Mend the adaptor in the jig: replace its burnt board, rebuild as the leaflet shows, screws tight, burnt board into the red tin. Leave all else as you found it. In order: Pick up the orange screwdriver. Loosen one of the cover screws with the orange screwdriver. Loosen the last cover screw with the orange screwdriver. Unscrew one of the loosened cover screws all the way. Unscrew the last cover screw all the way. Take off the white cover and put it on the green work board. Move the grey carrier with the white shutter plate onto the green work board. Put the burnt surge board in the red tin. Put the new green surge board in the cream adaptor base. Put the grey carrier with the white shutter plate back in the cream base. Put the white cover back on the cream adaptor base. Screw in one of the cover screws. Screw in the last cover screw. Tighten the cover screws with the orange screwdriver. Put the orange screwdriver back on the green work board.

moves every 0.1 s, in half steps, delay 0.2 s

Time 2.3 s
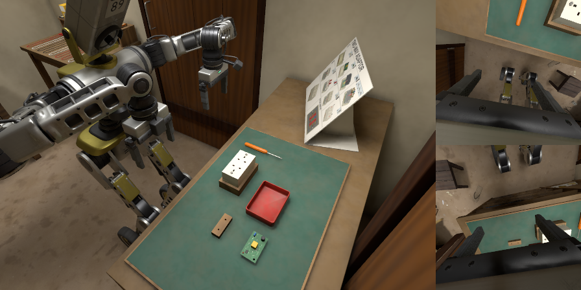C543 R452620370500600500555500584110e393577330 L492625440500600500446500416110e504587509

hold
R500494500 L500494500
R500482500e500482500 L500482500e500482500
R500472500e500470500 L500472500e500470500
R500472500e500470500 L500472500e500470500
R500486500e500484500 L500486500e502484499
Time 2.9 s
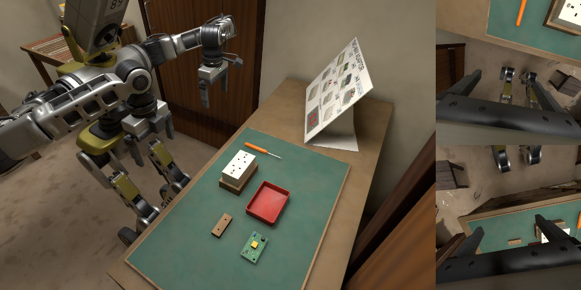C543 R452616370500600500555500584110e393573330 L492621440500600500446500416110e504583509

R500496500
hold
hold
hold
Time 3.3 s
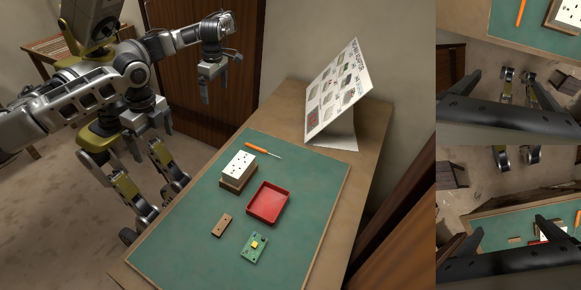C543 R452614370500600500555500584110e393571330 L492619440500600500446500416110e504581509

B500500503
B500500514
B500500530
R501500502 L501500502 B500500542
B500500543
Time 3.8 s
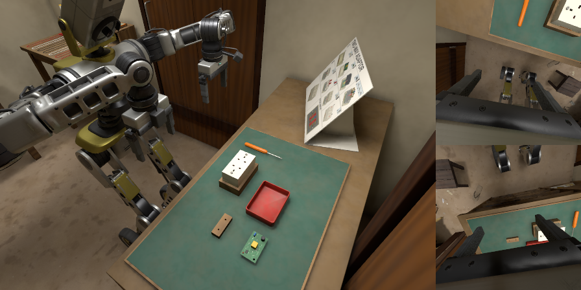C543 R455614373500600500551500586110e398571330 L492619445500600500449500414110e501581514

B500500533
B501500515
B509500502
B524500499
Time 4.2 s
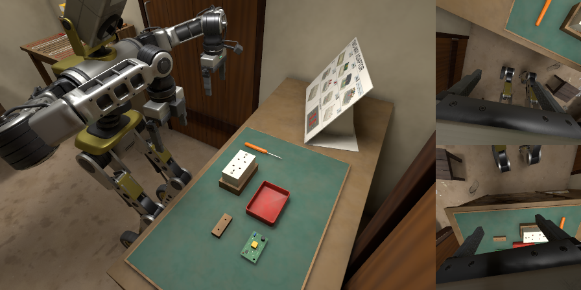C543 R463614380500600500542500591110e411571332 L493619455500600500458500409110e494581525

B539500500
B548500501
B548500501
B540500501
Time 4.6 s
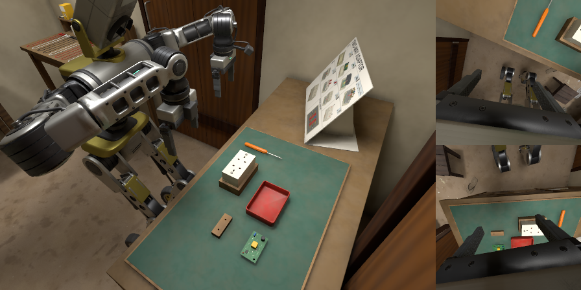C543 R477614373500600500542500591110e424571325 L507619448500600500458500409110e508581519

B526500501
R496498501
hold
hold
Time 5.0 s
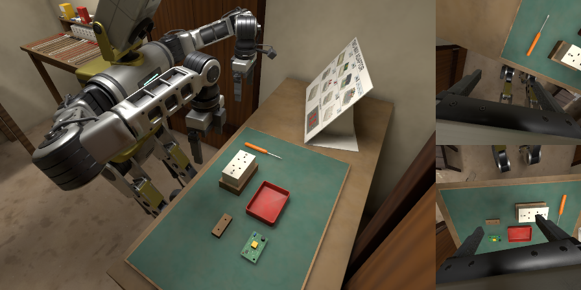C543 R489614368499600500542500591110e436571320 L518619443500600500458500409110e519581513

hold
hold
hold
R501500502500500500460 L501500504
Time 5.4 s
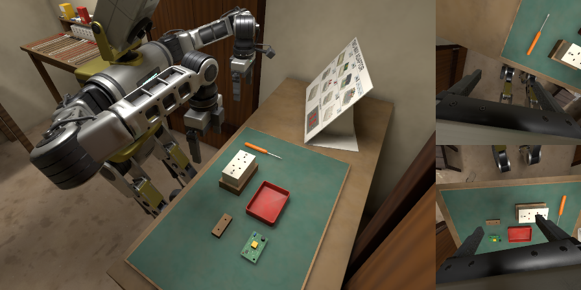C543 R487614368500600500542500591110e435571320 L517619444500600500458500409110e518581514

R513508512500502500460 L506498517
R527518528500504500460 L513494536
R542528546500504500471 L524490559
R555536559500506500500 L530486576
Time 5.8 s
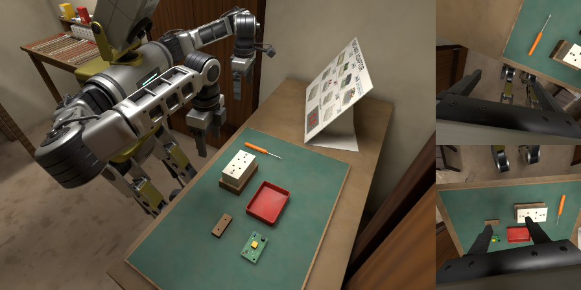C543 R490616371500600500543500590053e439571322 L519618447500600500458500409110e517582517

R562542565500508500500 L533484586
R564544566499508498500 L535484590
R565542568499506498500e567510563 L534486588
R565542568500506500500e562512567 L531488578
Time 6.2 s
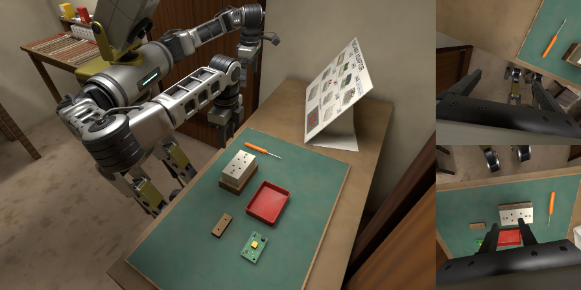C543 R503625385499600500548500588040e454574333 L526615466500600499458499409110e508585532

R565544568502508499500e560518572 L524490559
R567544567501508497500 L514492539
R567542567499508498500 L507496521
R564544566499508498500
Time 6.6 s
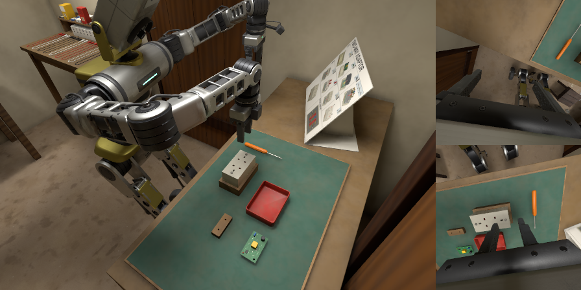C543 R518634400499600500553500585040e468578349 L531613480500600499458499409110e502587539

R555550557501506497500
R544556544501504497500 L499500498
R525552523
R509540507
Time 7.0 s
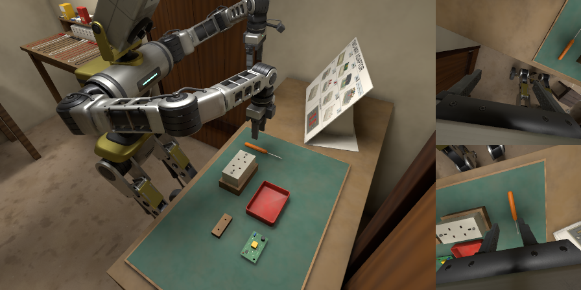C543 R530645413500600500557500582040e476585366 L531613480500600500458500409110e502587539

R500522500
hold
hold
hold
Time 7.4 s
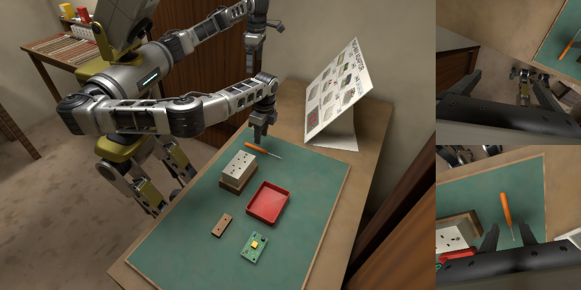C543 R531651414500600500557500582040e477588367 L531613480500600500458500409110e502587539

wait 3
R505512496500500500484
R510528492
R508538493
R504542494
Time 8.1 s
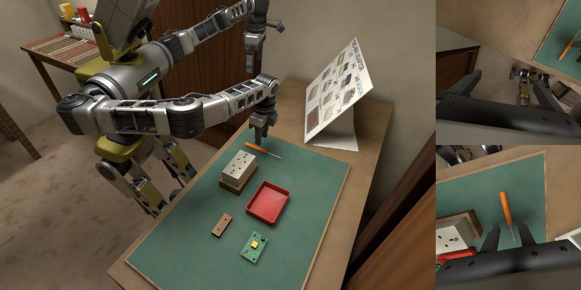C543 R532654413500600500557500582024e477590367 L531613480500600500458500409110e502587539

R503542497
R502536499
R500528500
R498520501
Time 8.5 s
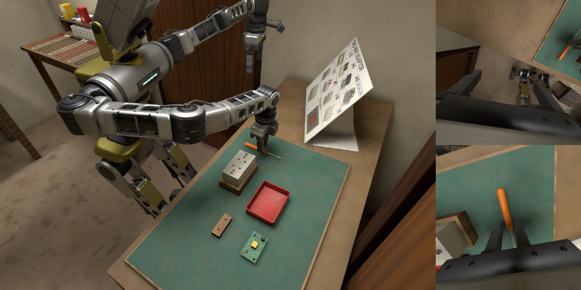C543 R533663412500600500557500582024e477595368 L531613480500600500458500409110e502587539

R500510500
hold
hold
hold
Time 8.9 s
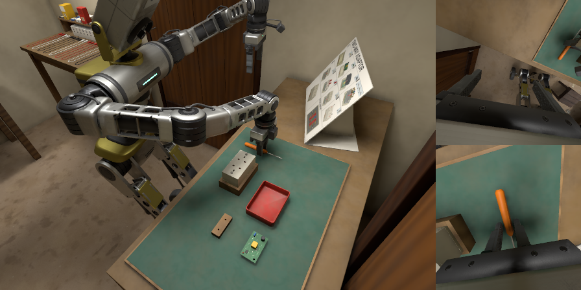C543 R533665412500600500557500582024e477596368 L531613480500600500458500409110e502587539

R500500500501500502475 L500500500500500500460
L500500500500500500460
L500500500500500500460
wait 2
L500500500500500500460
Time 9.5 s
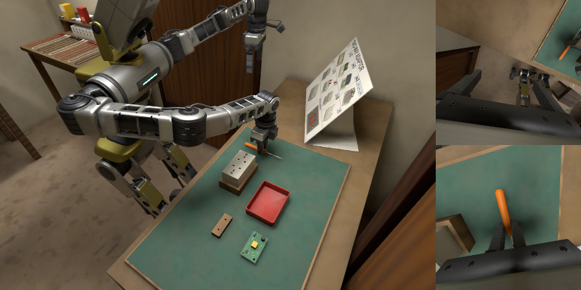C543 R533665412499600500557500582015e477597369 L531613480500600500458500409096e502587539

L500500500500500500470
hold
R500492500
R500478500
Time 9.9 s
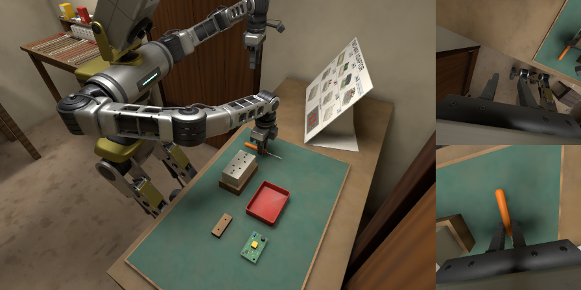C543 R533665412500600500557500582015e477596369 L531613480500600500458500409040e502587539

R500466500 L496500489496500501500
R500460500 L489498470492500503500
R500460500 L481496447486500507500
R500458500 L474496422478500510500
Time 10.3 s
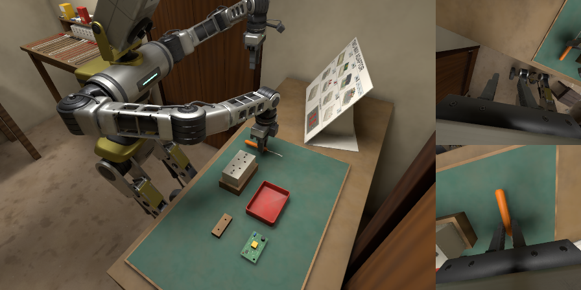C543 R533660413500600500557500582015e477593368 L531613478499600498458498409040e502587538

R492454496503506501500 L468494405474500511500e524488472
R481448490511518502500 L463492398472500512500
R468450482521534505500 L463492397472500512500
R455456476531548508500 L464492396473500514500
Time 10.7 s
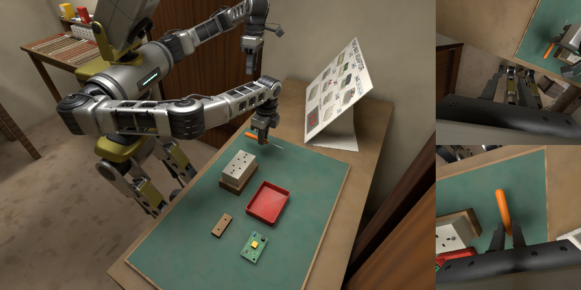C543 R531650412499600502560499580015e476588363 L524612461492598482459480411040e508585533

R447462472536556510500 L465492398471500515500
R444462469538560512500 L463490398471500513500
R444462469538560512500e430504402 L463490398471500513500e524500461
R446462469538558512500e422504409 L463492397471500513500e524504460
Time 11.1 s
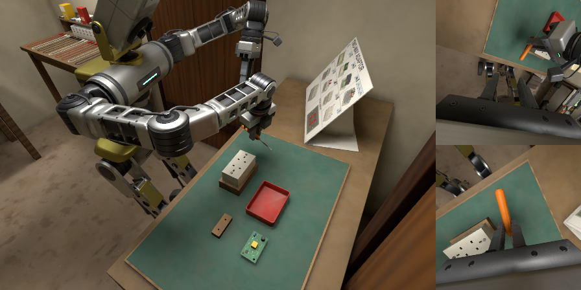C543 R521640406499597526586487550015e465587342 L516610438482591462462458417040e514586524

R449460470538558512500 L466490400471500513500e523506453
R450462469538558512500 L468490405472500512500
R452462466536558510500 L473492420477500508500
R454462468534554511500 L481494443483500506500
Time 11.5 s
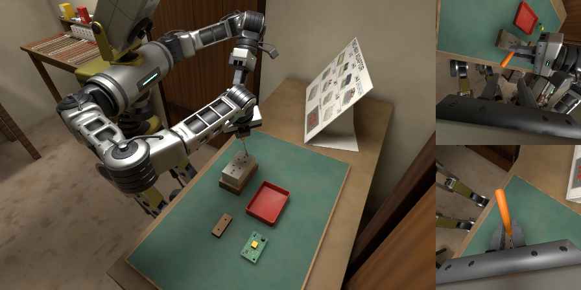C543 R510631399510585551599487503015e446589323 L508608415474579444467438429040e519587514

R461468474529546509500 L490496467489500504500
R472478480522534507500 L495498487
R483486489514518503500
R494494496505506502500
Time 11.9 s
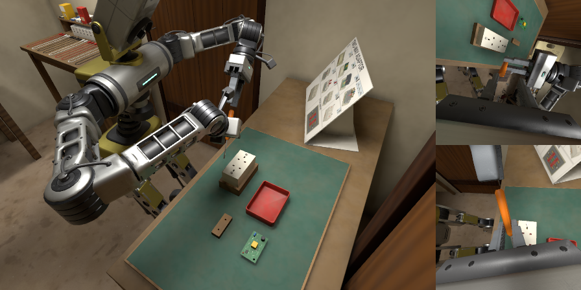C543 R500624393527573563593497463015e427590313 L505606405470571436470429436040e521588509

hold
R502500499500500500500
hold
hold
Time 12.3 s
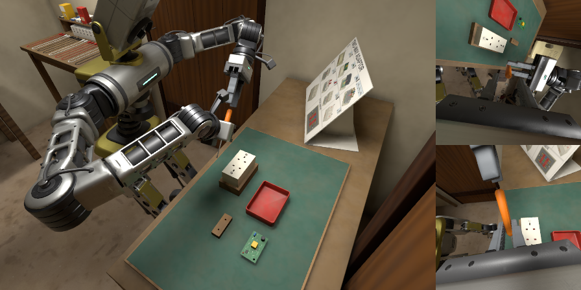C543 R499623392529571564591501458015e426590313 L504606404470571436470429436040e521588509

hold
hold
L497510492
L493520481
L490526474
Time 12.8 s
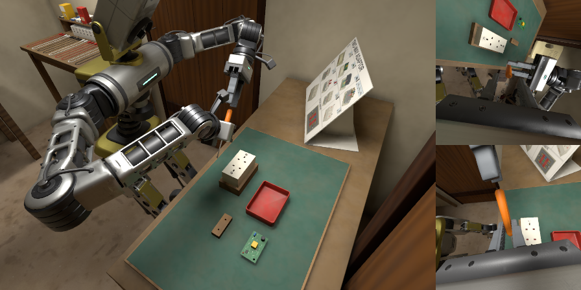C543 R499623392529571564591500458015e426590313 L504607404470571436470429436040e522589508

L488530472501498502500
L489530474
L489528474
L490524478
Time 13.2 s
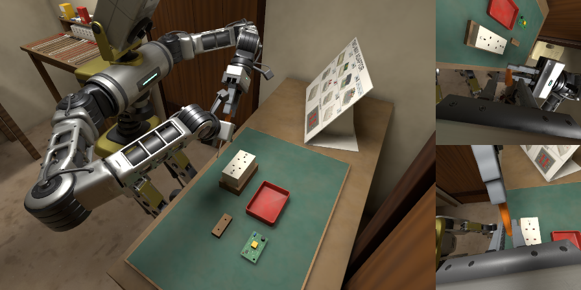C543 R499623392529571564591501458015e426590313 L502614398470571436471429435040e523591503

L492520484
L495510491499500498500
hold
hold
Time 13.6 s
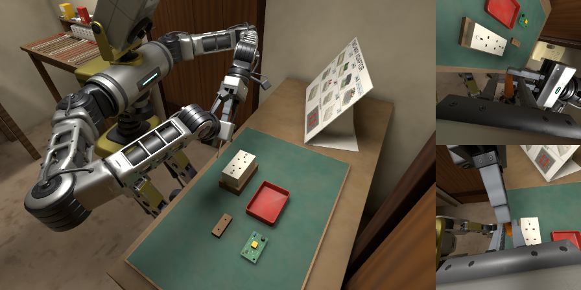C543 R499623392529571564591500458015e426590313 L500618394470571436471429435040e524592500

hold
L500500500500500500460
hold
hold
R500500500
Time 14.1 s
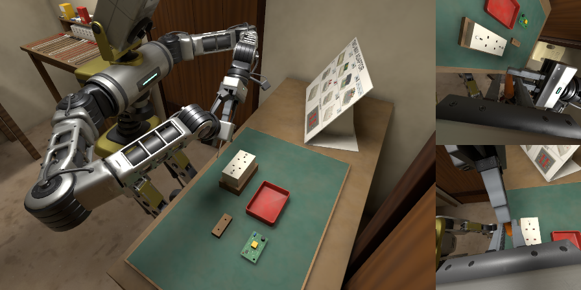C543 R499623392529571565591501458015e426591313 L500618394471571436471429436016e524592500

hold
hold
R500500500500500500525
hold
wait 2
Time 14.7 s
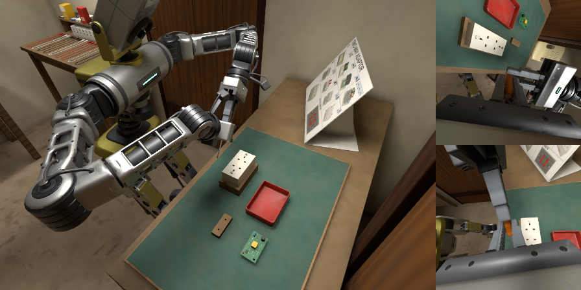C543 R499623392529570565591501458040e426591313 L500618394471571436471429435015e524592500

R497492492
R491480482
R483466466501504502500
R475458449502512510500
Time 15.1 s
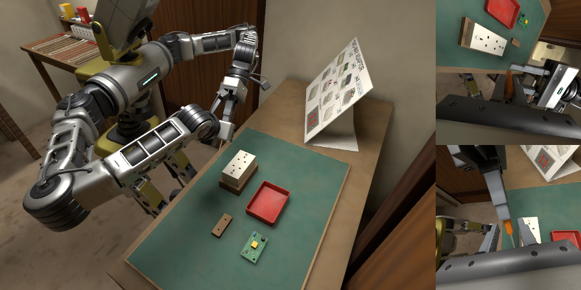C543 R498621390529570565591500458040e424590312 L500618394471571436471429435015e524592500

R471466444502528523500
R473492448504548539500
R475510454508562550500e465480498 L501498496502508495500
R475514456508566552500 L502498487506522487500
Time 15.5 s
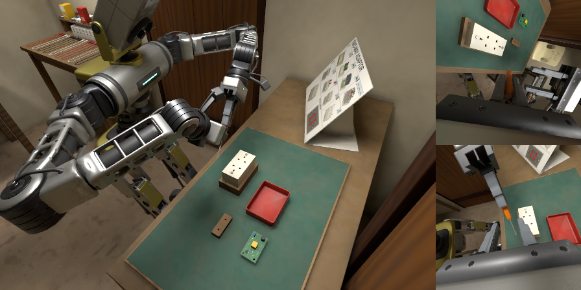C543 R492614379531575559578516439040e414587311 L500618394471571436471429435015e524592500

R474514456506566553500 L500496477513540476500e508476433
R472516457506566553500 L500494466517556466500e505462407
R473514455508566550500 L501494461522566460500e495456387
R473514455506568547500 L502494459523572458500e483456376
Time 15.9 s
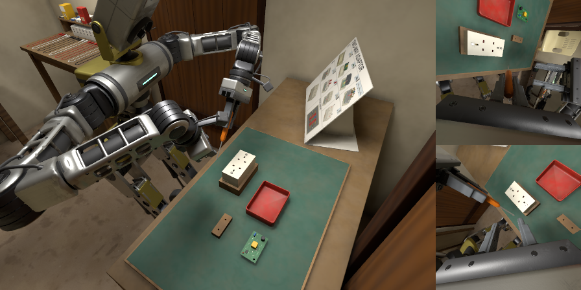C543 R486618369526583549526543413040e408584310 L500617389467581452442442443015e525587486

R474514456503572544500 L506490457522574456500e470452381
R474514458501574538500 L508490457522574454500
R474514456500576536500 L510492458520572455500
R473514455500576536500 L510492458520570456500
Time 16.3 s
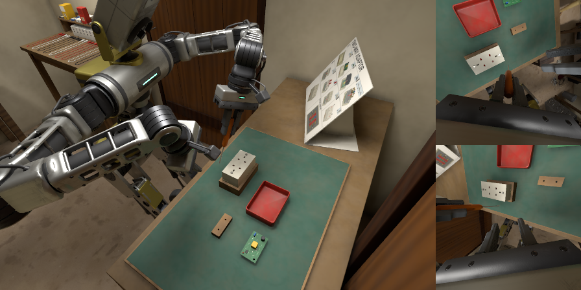C543 R481621359522590539463544418040e403583310 L501615380479596484405476480015e519577459

R474512456498576537500 L509502467516554467500
R474512456498576535500 L507522483508528482500
R474512456499578532500 L505528496
R474514456498580529500 L502516499
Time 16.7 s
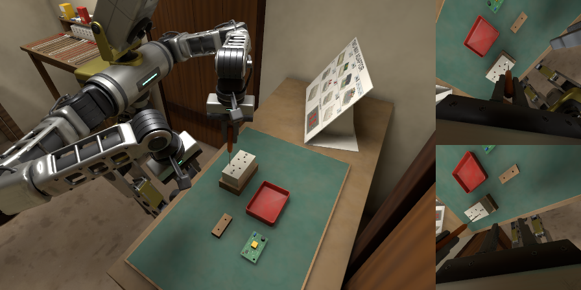C543 R474624349516595527415527455040e399584311 L503616373500600500402500518015e510573444

R474514456494580524500e477498502
R474512456492580518500
R475510454491582516500
R473512455492582518500
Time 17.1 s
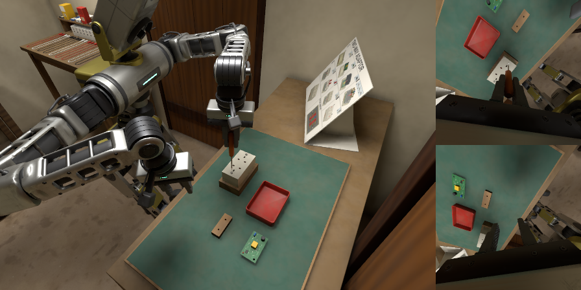C543 R468626339511598515401509514040e394584311 L503618373500600500402500518015e510574444

R474512456491580516500
R475512460491576516500
R478510468492564513500
R483508476495546510500
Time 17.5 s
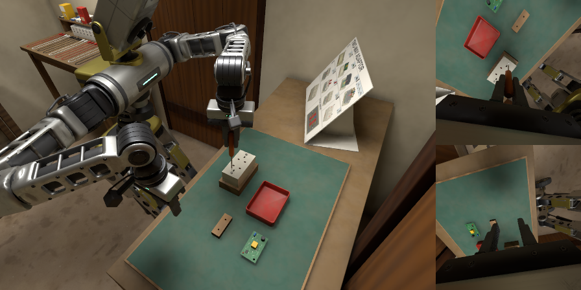C543 R463629329505600503427501568040e391586311 L503618373500600500402500518015e510574444

R490504484496526506500
R498500494499510503500
R500500500500502500500
hold
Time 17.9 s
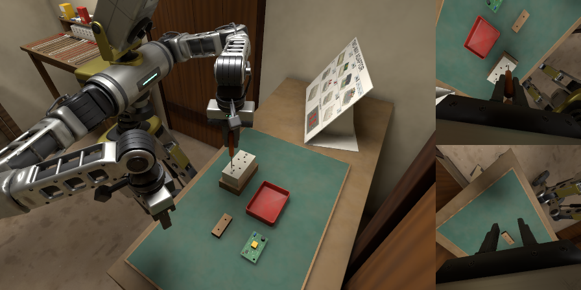C543 R460630326500600500445500583040e390586311 L503618373500600500402500518015e510574444

hold
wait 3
L498510501
L496518501500502500500
L498518501e503504501
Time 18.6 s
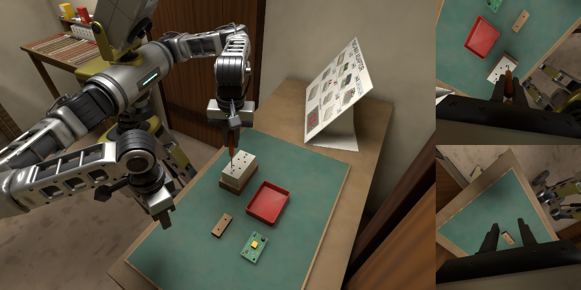C543 R460630326500600500445500583040e390586311 L503618373500600500402500518015e510575444

L498512501e501498504
L500506500
L500504500
hold
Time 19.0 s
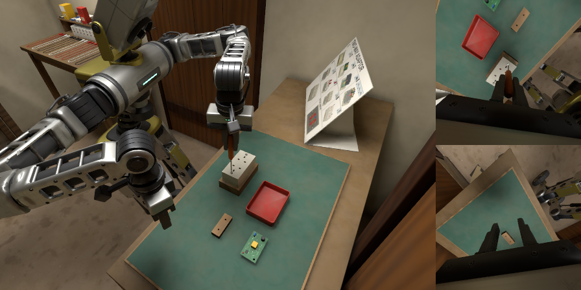C543 R460630326500600500444500583040e390586311 L503621373500600500402500519015e511575445

hold
L500504500500526500500
L500504500500554500500
L500504500500564500500
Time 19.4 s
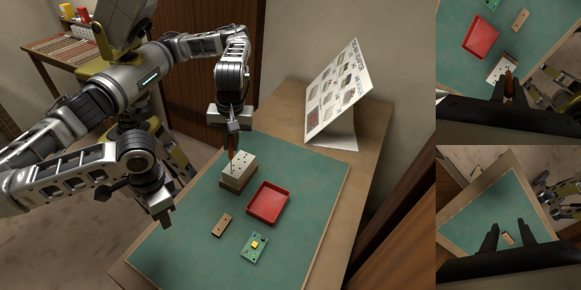C543 R460630326500600500444500583040e390586311 L503621373500600500402500521015e511575445

L500504500500558500500
L500504500500522500500
L500504500501488502500
L502504499501498502500
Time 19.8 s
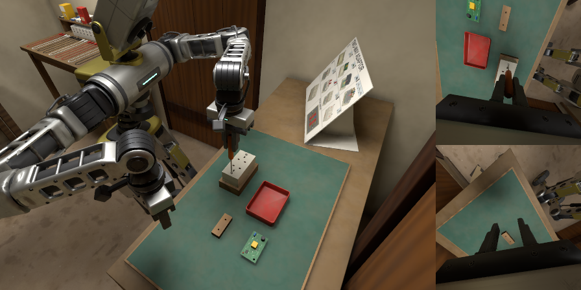C543 R460630326500600500444500583040e390586311 L503621373500600499419501559015e511577445

L502504499502518499500e497498499
L502504499502504499500
L502504499500482500500
L502504499500496500500
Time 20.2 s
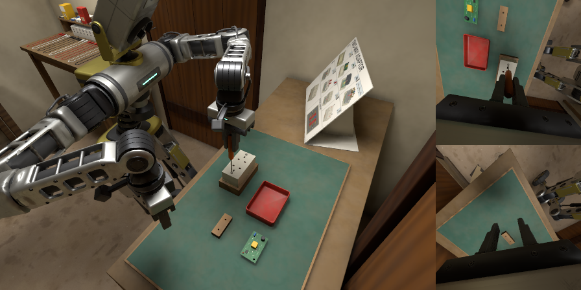C543 R460630326500600500444500583040e390586311 L503621373500600500420500560015e511576444

L502504499500518500500
L501504497500504500500
L501500497499482498500
L501500497499496498500
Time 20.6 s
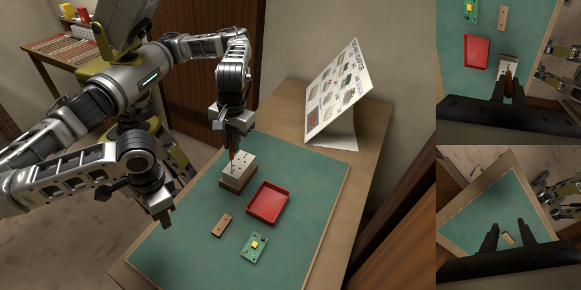C543 R460630326500600500444500583040e390586311 L503622373499600500420500560015e511577444

L502500499500518500500
L502502499500510500500
L500502500499494498500
L500502500499492498500
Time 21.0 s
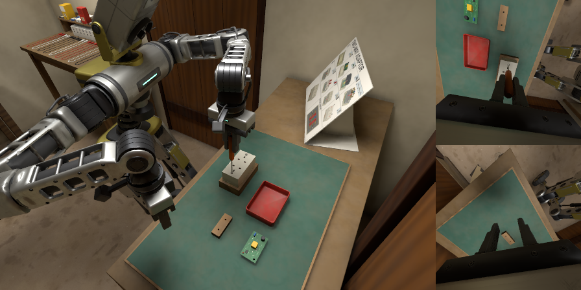C543 R460630326500600500444500583040e390586311 L503622373499600500420499561015e511577444

hold
hold
L500506500
L498508501500496500500
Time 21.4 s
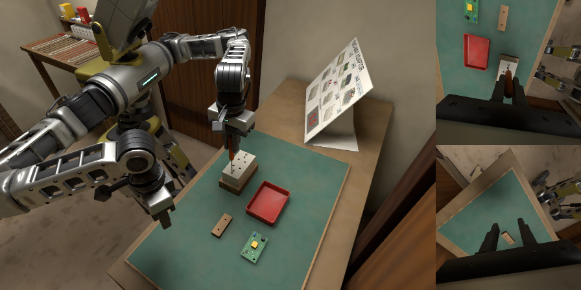C543 R460630326500600500444500583040e390586311 L503622373500600500418500557015e511577444

L498508501500480500500e501496504
L500508500500462500500e501496502
L500508500500448500500e500498500
L500508500500436500500e500498500
